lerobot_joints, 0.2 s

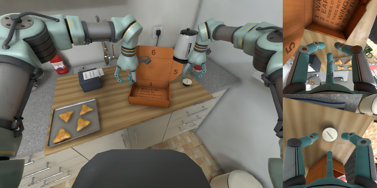R joints 106 25 -126 50 -88 93 -11, 650 -289 112, 0 0 -100, -100 -2 0, 69, tips 0 -43 147, 37 21 147, -37 21 147. L joints 107 14 -105 80 -110 108 -111, 549 69 149, 0 13 -99, -76 -64 -8, 30, tips 0 23 147, 20 -11 146, -20 -12 146. Torso joints 403. Base. Head 0 47. Camera 107 -3 527, 68 0 -73, 0 -100 0
{"right_j1.pos": 105.7, "right_j2.pos": 24.6, "right_j3.pos": -125.6, "right_j4.pos": 50.0, "right_j5.pos": -88.2, "right_j6.pos": 93.5, "right_j7.pos": -11.2, "right_grip.pos": 49, "right_thumb_x.pos": 0.0, "right_thumb_y.pos": -42.7, "right_thumb_z.pos": 146.9, "right_index_x.pos": 37.1, "right_index_y.pos": 21.3, "right_index_z.pos": 146.6, "right_middle_x.pos": -37.0, "right_middle_y.pos": 21.0, "right_middle_z.pos": 147.0, "left_j1.pos": 106.7, "left_j2.pos": 13.6, "left_j3.pos": -105.2, "left_j4.pos": 79.6, "left_j5.pos": -109.9, "left_j6.pos": 107.5, "left_j7.pos": -111.2, "left_grip.pos": 21, "left_thumb_x.pos": 0.0, "left_thumb_y.pos": 22.8, "left_thumb_z.pos": 146.7, "left_index_x.pos": 20.2, "left_index_y.pos": -11.5, "left_index_z.pos": 146.3, "left_middle_x.pos": -19.7, "left_middle_y.pos": -11.6, "left_middle_z.pos": 146.2, "t1.pos": 402.7, "forward.pos": 0.0, "left.pos": 0.0, "turn_left.pos": 0.0, "pan.pos": 0.0, "tilt.pos": 46.9}

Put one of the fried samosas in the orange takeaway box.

{"right_j1.pos": 105.7, "right_j2.pos": 24.6, "right_j3.pos": -125.6, "right_j4.pos": 49.9, "right_j5.pos": -88.2, "right_j6.pos": 93.4, "right_j7.pos": -11.2, "right_grip.pos": 49, "right_thumb_x.pos": 0.0, "right_thumb_y.pos": -42.9, "right_thumb_z.pos": 146.9, "right_index_x.pos": 37.5, "right_index_y.pos": 21.7, "right_index_z.pos": 146.6, "right_middle_x.pos": -37.5, "right_middle_y.pos": 21.2, "right_middle_z.pos": 147.0, "left_j1.pos": 105.6, "left_j2.pos": 24.0, "left_j3.pos": -100.7, "left_j4.pos": 88.9, "left_j5.pos": -112.0, "left_j6.pos": 108.9, "left_j7.pos": -87.7, "left_grip.pos": 21, "left_thumb_x.pos": 0.0, "left_thumb_y.pos": 22.7, "left_thumb_z.pos": 146.8, "left_index_x.pos": 19.8, "left_index_y.pos": -11.3, "left_index_z.pos": 146.3, "left_middle_x.pos": -20.0, "left_middle_y.pos": -11.7, "left_middle_z.pos": 146.5, "t1.pos": 402.7, "forward.pos": 0.0, "left.pos": 0.0, "turn_left.pos": 0.0, "pan.pos": -0.2, "tilt.pos": 46.9}
